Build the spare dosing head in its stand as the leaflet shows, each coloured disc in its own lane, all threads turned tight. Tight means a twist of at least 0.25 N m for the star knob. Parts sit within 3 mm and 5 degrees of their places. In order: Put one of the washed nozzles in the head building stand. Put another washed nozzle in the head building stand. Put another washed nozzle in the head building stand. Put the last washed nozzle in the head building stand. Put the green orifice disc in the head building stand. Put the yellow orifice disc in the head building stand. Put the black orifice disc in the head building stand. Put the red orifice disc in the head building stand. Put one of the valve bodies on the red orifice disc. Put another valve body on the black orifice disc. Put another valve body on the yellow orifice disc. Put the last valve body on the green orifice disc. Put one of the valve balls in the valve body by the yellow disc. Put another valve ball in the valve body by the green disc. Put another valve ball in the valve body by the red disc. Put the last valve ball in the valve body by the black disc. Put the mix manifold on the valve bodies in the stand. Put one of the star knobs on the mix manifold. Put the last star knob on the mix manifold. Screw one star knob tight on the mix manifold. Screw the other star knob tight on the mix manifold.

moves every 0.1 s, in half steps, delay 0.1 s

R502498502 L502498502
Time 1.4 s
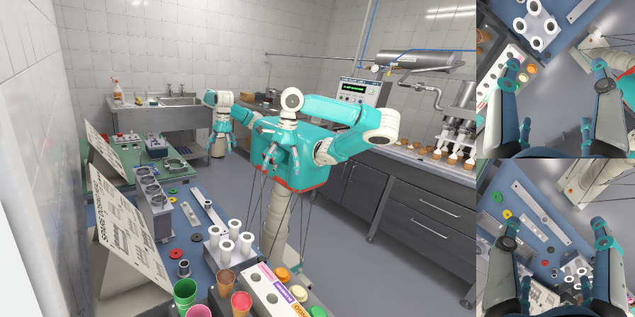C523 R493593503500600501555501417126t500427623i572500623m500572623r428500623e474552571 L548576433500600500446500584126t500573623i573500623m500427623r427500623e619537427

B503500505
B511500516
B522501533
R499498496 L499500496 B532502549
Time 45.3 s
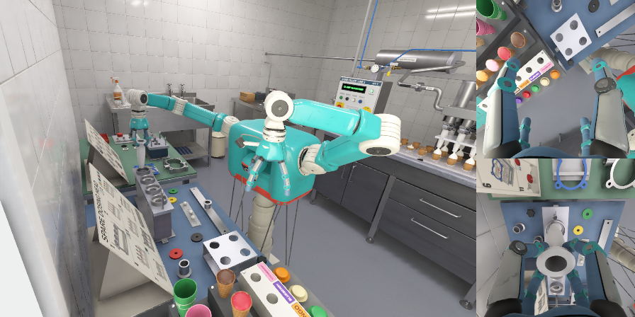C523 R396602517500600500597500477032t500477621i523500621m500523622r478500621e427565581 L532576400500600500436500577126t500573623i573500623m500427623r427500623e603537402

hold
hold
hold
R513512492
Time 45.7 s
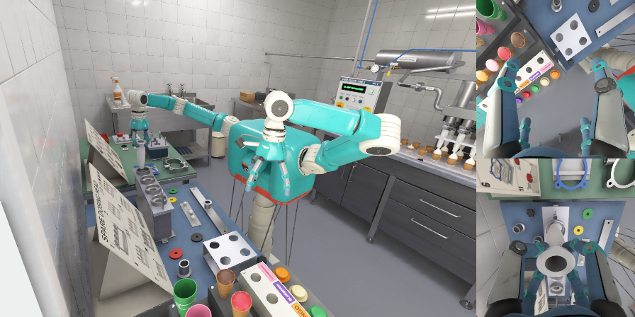C523 R397603517500600500597500477032t500477621i523500621m500523622r478500621e427565581 L532576400500600500436500577126t500573623i573500623m500427623r427500623e603537402

R521530482
R514548487
R504560497
R497566505
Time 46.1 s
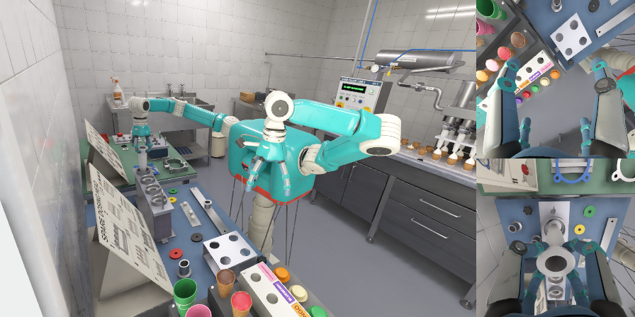C523 R399611515500600500597501477032t500477621i523500621m500523622r478500621e426567581 L532576399500600500436500577126t500573623i573500623m500427623r427500623e603537402

R493566505
R493566505
R495564505t500510497m500482492
R495552505e499516506
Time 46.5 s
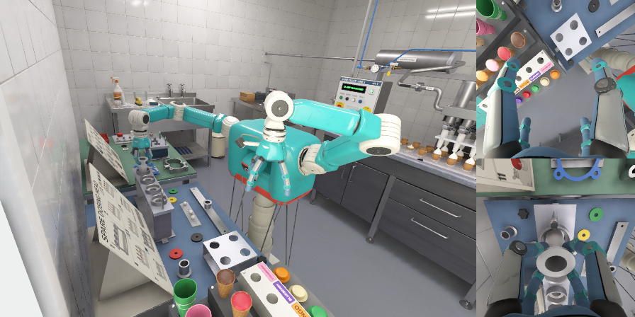C523 R398628516500600500597500477032t500477621i523500621m500523622r478500621e425575583 L532576399500600500436500577126t500573623i573500623m500427623r427500623e603537402

R497536505e498510500
R500516502e500502502
Re500500500
R500496502
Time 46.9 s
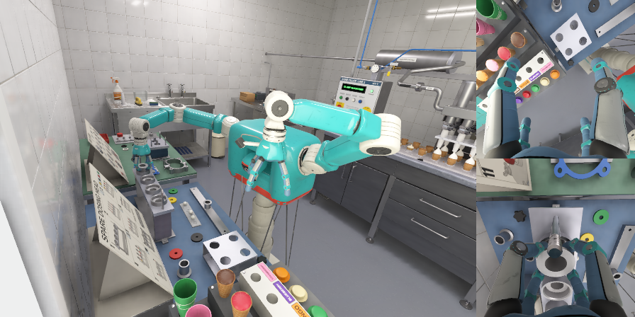C523 R397634516500600500597500477032t500477622i523500621m500523622r478500621e425576583 L532576399500600500436500577126t500573623i573500623m500427623r427500623e603537402

hold
Rt500508497i485500494m500486495r517500492
Rt500503499i495500498m500495498r506500498
R500494502t500499500i501500500m500501500r499500500
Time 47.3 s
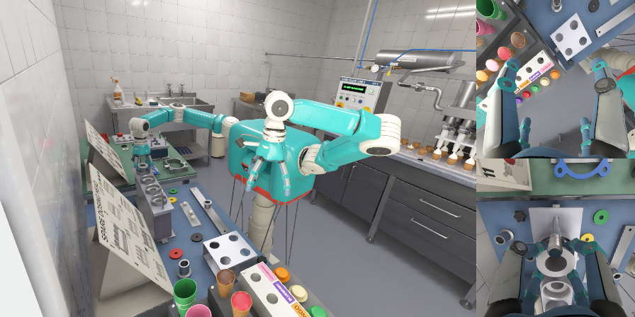C523 R397634516500600500597500477033t500477622i523500621m500523622r478500621e425576583 L532576399500600500436500577126t500573623i573500623m500427623r427500623e603537402

Rt500498500i502500500m500502500r498500500
R502492500t500497500i503500500m500503500r497500500
R502476502t500496500i504500500m500504500r496500500
R504456501t500486500i513500501m500515500r487500501
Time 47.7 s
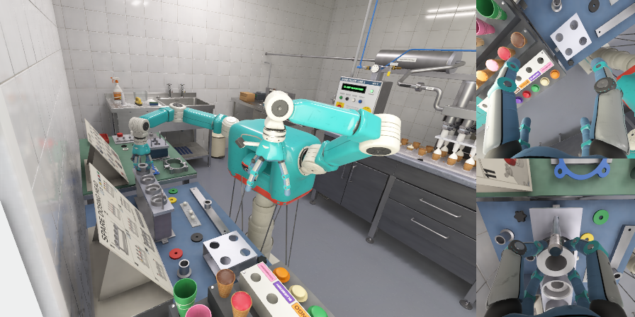C523 R397632516500600500597500477040t500473622i526500622m500527623r474500621e425575583 L532576400500600500436500577126t500573623i573500623m500427623r427500623e603537402

R513436502t500486500i514500501m500515500r486500501
R525428506t500490500i514500501m500511500r486500501 L500498502
R546450508t500496501i507500501r493500501
R563484509i502500500
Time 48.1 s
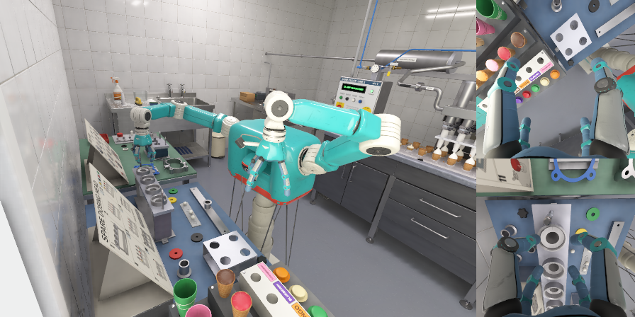C523 R402619517499600500597501477066t500460623i540500623m500540623r460500623e426571585 L532576400500600500436500577126t500573623i573500623m500427623r427500623e603537402

R573520509r500500501
R579546508i499500500r501500500
R575564509
R565574509e500518512
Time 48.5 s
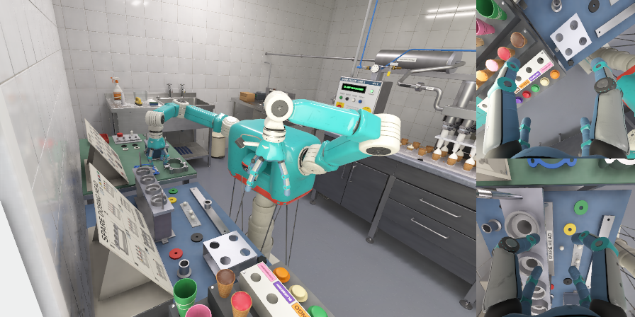C523 R417626518499600500597501477067t500460623i540500623m500540623r459500623e427572590 L532576400500600500436500577126t500573623i573500623m500427623r427500623e603537402

R552582507e497524507
R541588505e495528497
R531592505e493540495
R523594502e492548491
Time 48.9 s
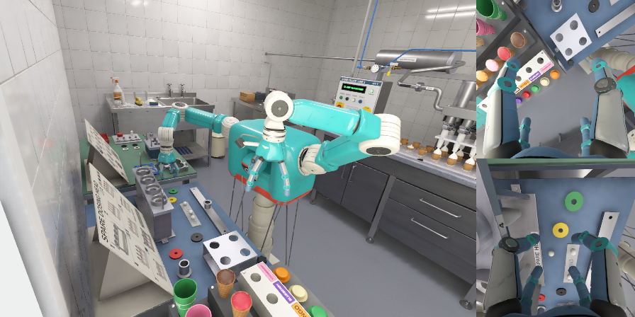C523 R427645520500600500597500477067t500460623i540500623m500540623r460500623e427576591 L532576400500600500436500577126t500573623i573500623m500427623r427500623e603537402

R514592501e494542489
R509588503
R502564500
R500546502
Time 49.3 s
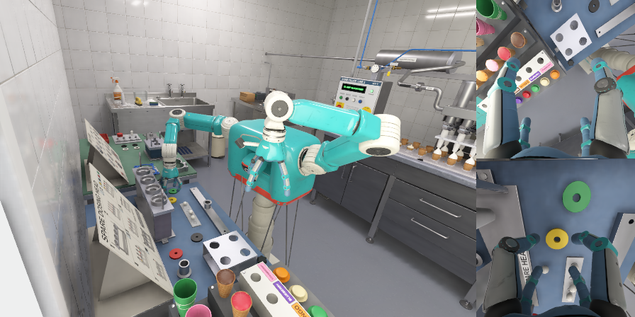C523 R430666520500600500597500477067t500460623i540500623m500540623r460500623e425588588 L532576400500600500436500577126t500573623i573500623m500427623r427500623e603537402

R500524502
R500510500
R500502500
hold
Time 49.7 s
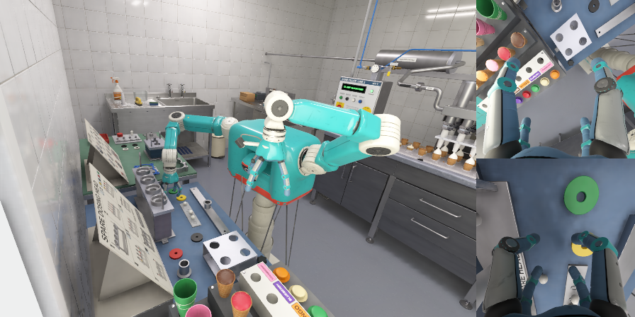C523 R430670520500600500597500477067t500460623i540500623m500540623r460500623e425590587 L532576400500600500436500577126t500573623i573500623m500427623r427500623e603537402

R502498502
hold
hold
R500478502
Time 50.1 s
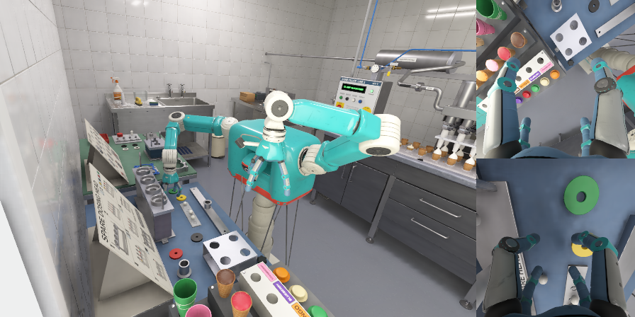C523 R430670520500600500597500477067t500460623i540500623m500540623r460500623e425590587 L532576400500600500436500577126t500573623i573500623m500427623r427500623e603537402

R500456502
R502434500
R502418500
R502410502
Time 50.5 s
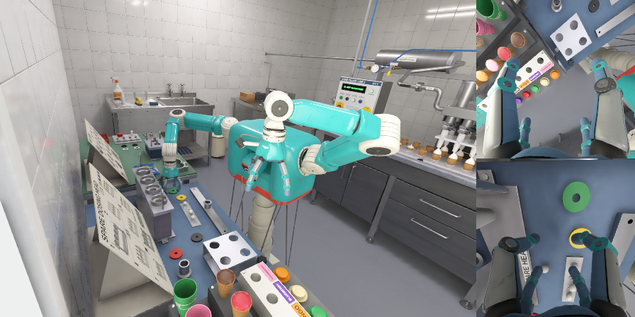C523 R430658520500600500597500477067t500460623i540500623m500540623r460500623e426584590 L532576400500600500436500577126t500573623i573500623m500427623r427500623e603537402

R502406502
R502408502
R500418500
R500436500e506468499
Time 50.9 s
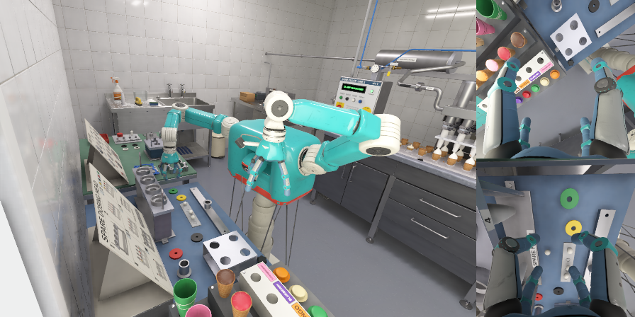C523 R430639520500600500597500477067t500460623i540500623m500540623r460500623e427576592 L532576400500600500436500577126t500573623i573500623m500427623r427500623e603537402

R500454502
R502476502
hold
hold
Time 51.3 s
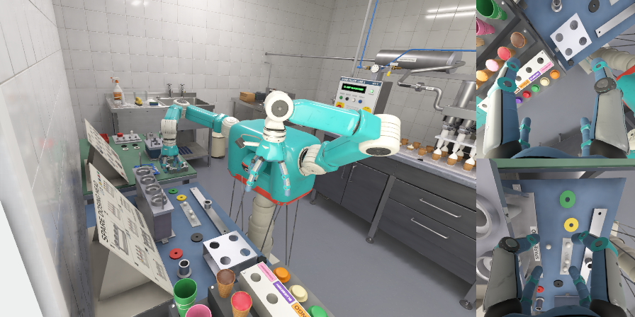C523 R430633520500600500597500477067t500460623i540500623m500540623r460500623e428572592 L532576400500600500436500577126t500573623i573500623m500427623r427500623e603537402

hold
hold
hold
R500498500
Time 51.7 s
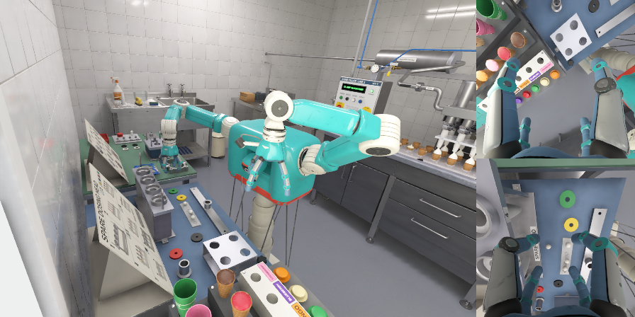C523 R430633520500600500597500477067t500460623i540500623m500540623r460500623e428572592 L532576400500600500436500577126t500573623i573500623m500427623r427500623e603537402

hold
hold
hold
B496500500
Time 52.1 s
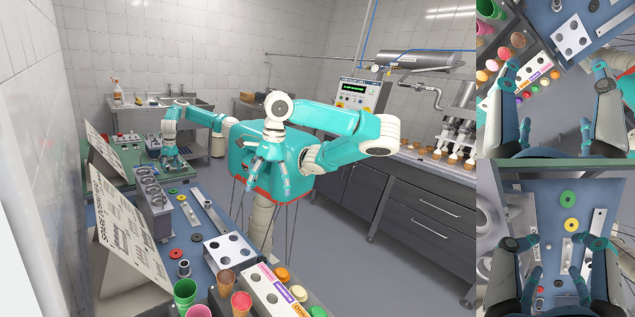C523 R430633520500600500597500477067t500460623i540500623m500540623r460500623e428573592 L532576400500600500436500577126t500573623i573500623m500427623r427500623e603537402

B483500500
B470500500
B465501496
B471501496
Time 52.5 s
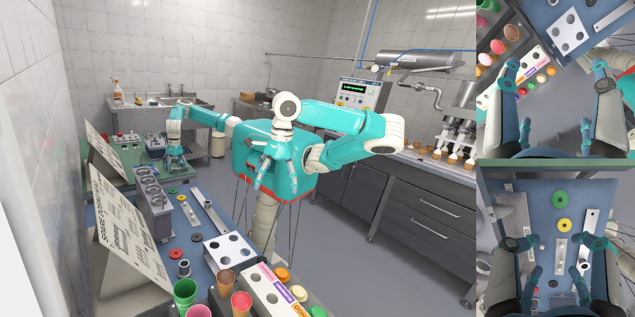C523 R439633526499600500598500478067t500460623i540500623m500540623r460500623e436572598 L542576407500600500436500577126t500573623i573500623m500427623r427500623e613537409

B485501496
hold
hold
hold
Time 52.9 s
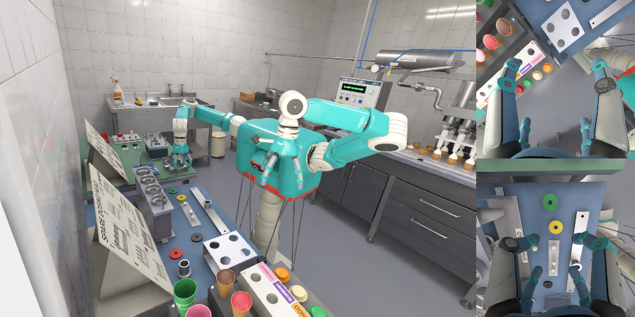C523 R440633529500600500597500477067t500460623i540500623m500540623r460500623e439573602 L542577409500600500436500577126t500573623i573500623m500427623r427500623e614537411

hold
hold
hold
hold
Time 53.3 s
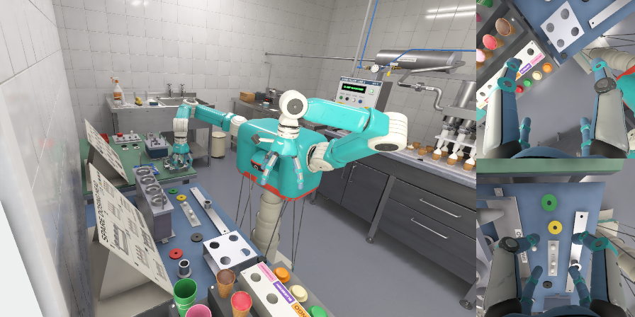C523 R441633529500600500597500477067t500460623i540500623m500540623r460500623e439573602 L543576409500600500436500577126t500573623i573500623m500427623r427500623e614537411

hold
R497494507500512500500 B500500500
R490494510500528500500
R481504518500548500500
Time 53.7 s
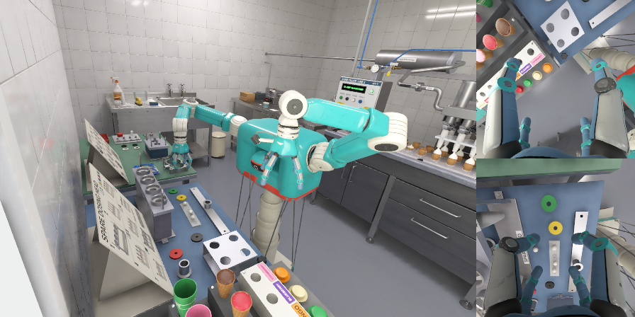C523 R440633530500600500595500468067t500460623i540500623m500540623r460500623e439572603 L543576409500600500436500577126t500573623i573500623m500427623r427500623e614537411

R474516525500564498500
R471524530500572498500
R469530530500576500500
R470540528500576500500
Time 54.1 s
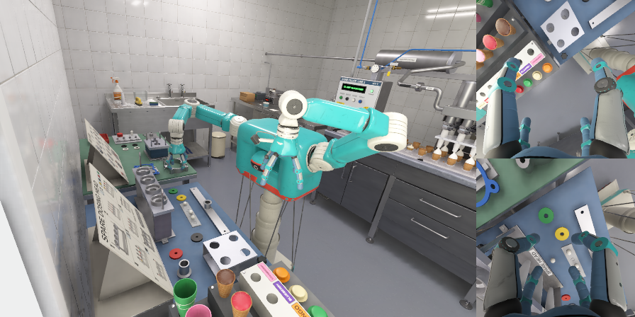C523 R434638536500600500566500424067t500460623i540500623m500540623r460500623e441574608 L543576409500600500436500577126t500573623i573500623m500427623r427500623e614537411

R472548525500572500500
R474564525500564500500
R478580522500556500500e499520504
R484590515500540500500
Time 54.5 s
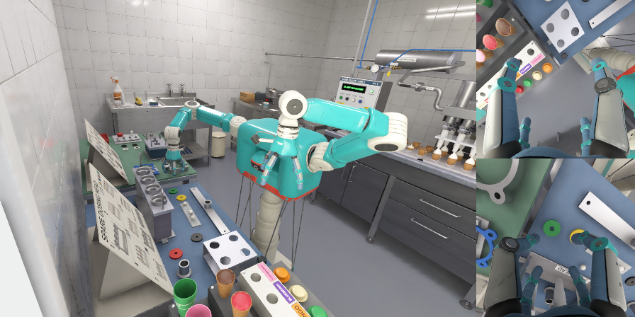C523 R428653542501600500522500402067t500460623i540500623m500540623r460500623e441578610 L543576409500600500436500577126t500573623i573500623m500427623r427500623e614538411

R491586508500522502500
R497572505500510502500
R500550502
R500526500
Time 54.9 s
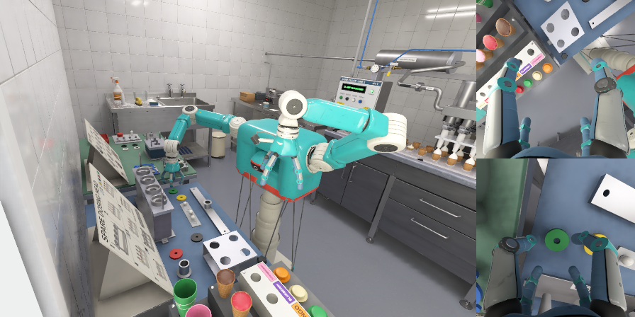C523 R427668543500600500512500401067t500460623i540500623m500540623r460500623e440585607 L543576409500600500436500577126t500573623i573500623m500427623r427500623e614538411

R500510500
hold
R502500502
hold
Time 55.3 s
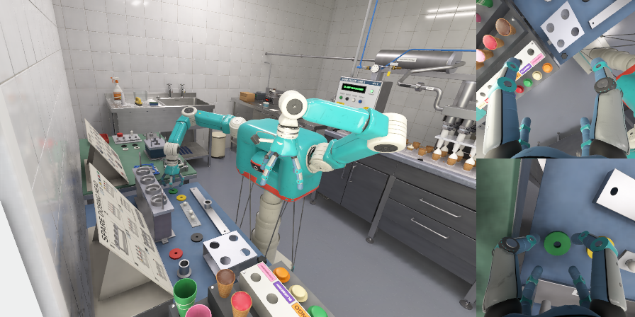C523 R427670543500600500512500401067t500460623i540500623m500540623r460500623e439586607 L543576409500600500436500577126t500573623i573500623m500427623r427500623e614538411

hold
hold
R504516499
R506536497
R504540497
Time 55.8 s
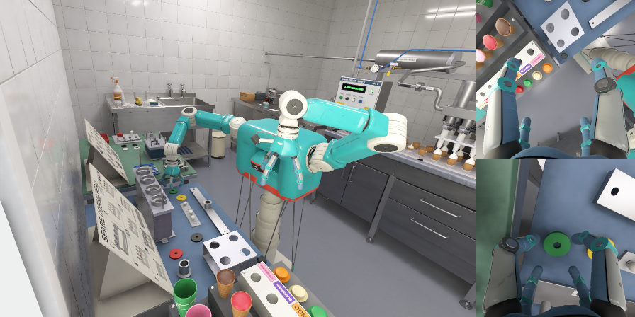C523 R428673543500600500512500401067t500460623i540500623m500540623r460500623e439588606 L543576409500600500436500577126t500573623i573500623m500427623r427500623e614538411

R500532500
R500518502
R500504502
hold
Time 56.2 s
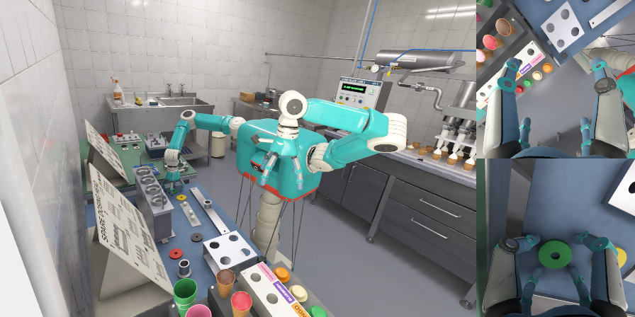C523 R428679542500600500512500401067t500460623i540500623m500540623r460500623e438590605 L543576409500600500436500577126t500573623i573500623m500427623r427500623e614538411

hold
Rt500505499i495500500m500495500r505500500
hold
Rt500505500
Rt500504500i495500500m500495500r505500500
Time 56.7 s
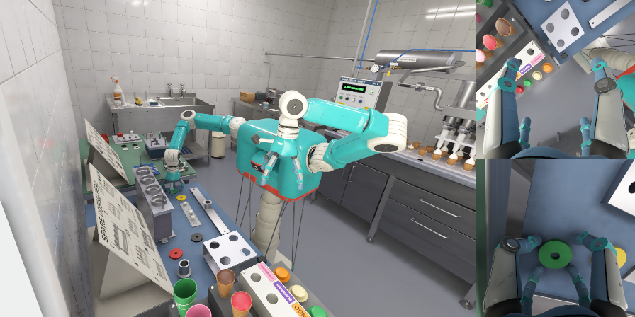C523 R428679542500600500512500401058t500465623i538500623m500536623r463500623e438590605 L543576409500600500436500577126t500573623i573500623m500427623r427500623e614538411

Rt500504500m500495500r505500500
Rt500505500i496500500r505500500
Rt500505500i496500500m500495500r505500500
Rt500504500i496500500m500495500r505500500
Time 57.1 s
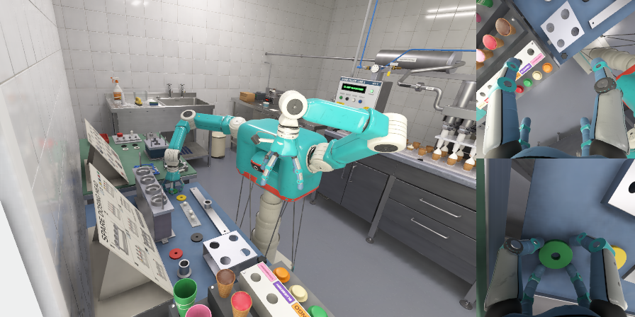C523 R428679542500600500512500401050t500469623i535500623m500532623r468500623e438590605 L543576409500600500436500577126t500573623i573500623m500427623r427500623e614538411

Rt500499500i496500500m500501500r505500500
Ri496500501r501500500
Ri496500501
Rt500502499i498500500m500497499r503500499
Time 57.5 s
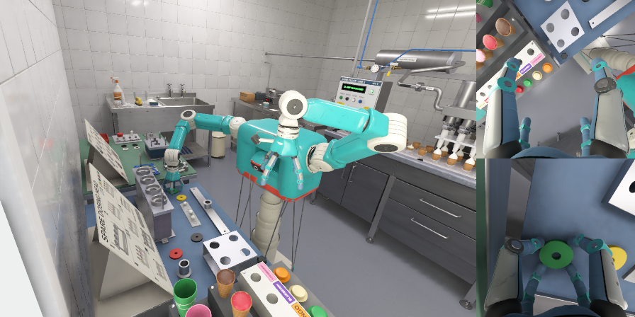C523 R428679542500600500512500401052t500468623i532500623m500533623r468500623e438590605 L543576409500600500436500577126t500573623i573500623m500427623r427500623e614538411

Rt500507498i493500498m500491498r509500497
hold
Rm500492498r509500498
hold
Rm500492498
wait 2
R500478502
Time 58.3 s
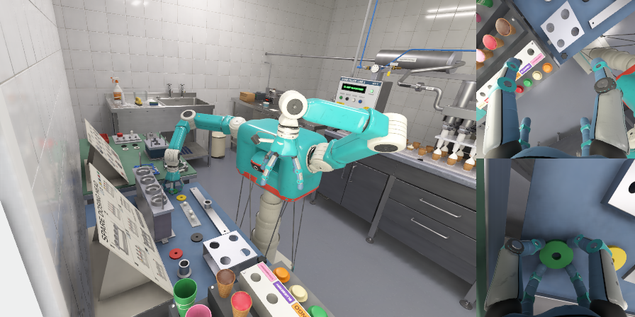C523 R428679542500600500512500401048t500470623i532500623m500531623r470500623e438591605 L543576409500600500436500577126t500573623i573500623m500427623r427500623e614538411

R500454502
R500424502
R502406502
R500396500500502500500
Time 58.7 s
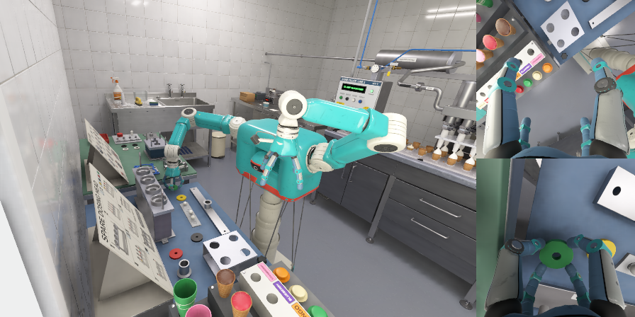C523 R428667542500600500512500401048t500470623i531500623m500531623r470500623e440584608 L543576409500600500436500577126t500573623i573500623m500427623r427500623e614538411

R495394495e510450512
R488394490500504498500
R483398485500506498500
R474402478500508500500
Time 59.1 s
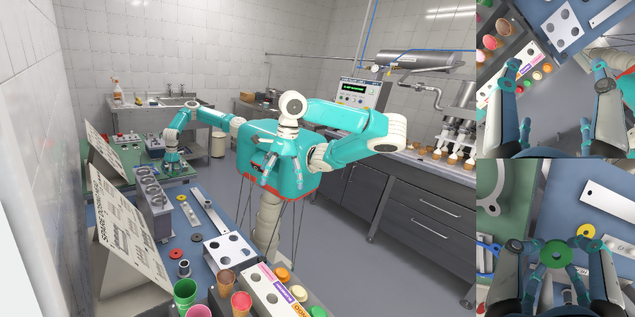C523 R425645541500600500509500400048t500470623i531500623m500531623r470500623e442575609 L543576409500600500436500577126t500573623i573500623m500427623r427500623e614538411

R466406469500512500500
R461412462500514500500
R454418457500516500500
R447424453500518500500
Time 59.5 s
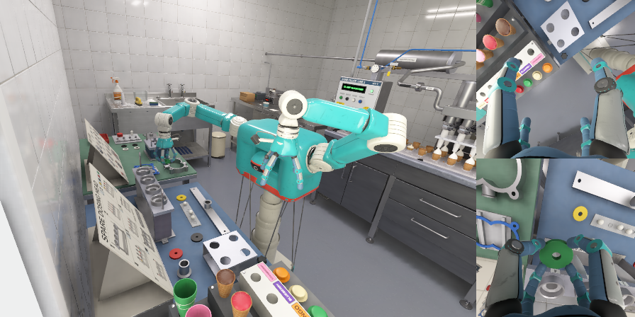C523 R417626533500600500500500400048t500470623i531500623m500531623r470500623e439571601 L543576409500600500436500577126t500573623i573500623m500427623r427500623e614538412

R442432449500520500500m501492498e485484428
R440444448500522500500m501492498e488484421
R440458448500522500500m501492498e494488420
R450490458500518502500m501492498
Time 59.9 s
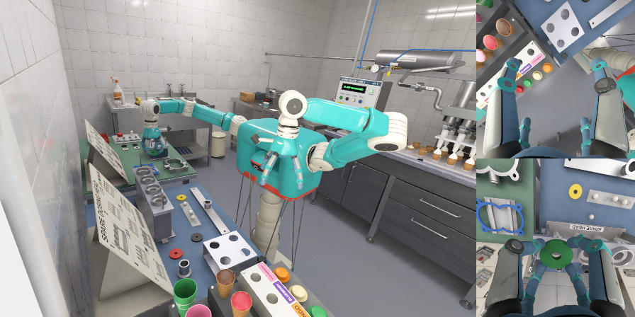C523 R406613524501600500487500401048t500470623i531500623m500531623r470500623e437568589 L543576409500600500436500577126t500573623i573500623m500427623r427500623e614537411

R464520470498512502500m502492498
R481536485m502492498
R493538497m502492498
R500526500m502492498
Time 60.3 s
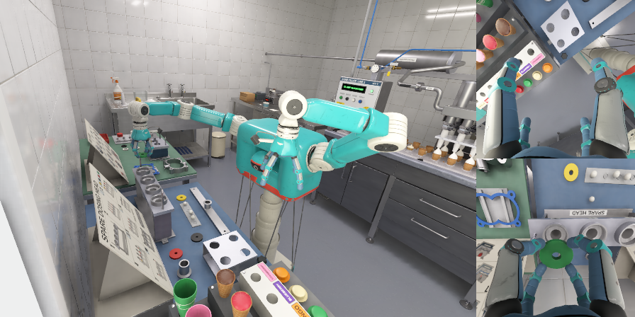C523 R397617517500600500477500403048t500470623i531500623m500531623r470500623e436571578 L543576409500600500436500577126t500573623i573500623m500427623r427500623e614537411

R500510500m502492498
R500502502i493500499m502492498
R502500502m502492498r507500498
R502498502500502500500m502492498
